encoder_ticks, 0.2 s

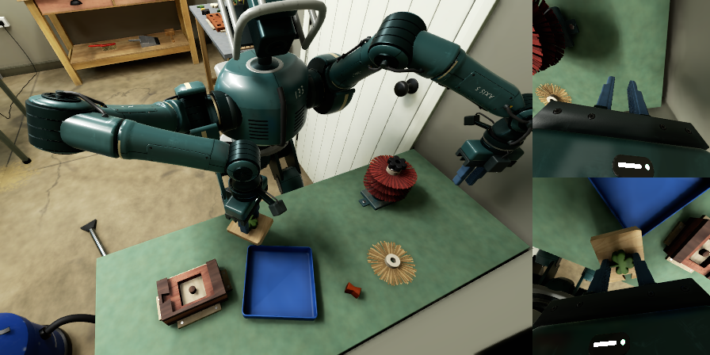R joints 138 46 -126 128 -64 73 28, 340 -179 99, 1 0 -100, 64 -77 0, 40. L joints 136 -12 135 89 41 68 107, 474 383 127, 0 0 -100, 42 91 0, 24. Torso joints 299. Base. Camera 656 -275 638, -60 27 -75, 41 91 0
3613,2573,617,3503,1321,2880,2369,40,3591,1913,3580,3060,2510,2821,3266,24,299,0,0,2048

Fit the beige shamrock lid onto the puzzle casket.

3605,2722,630,3513,1272,2983,2111,30,3590,1913,3580,3061,2510,2819,3265,24,300,0,0,2048
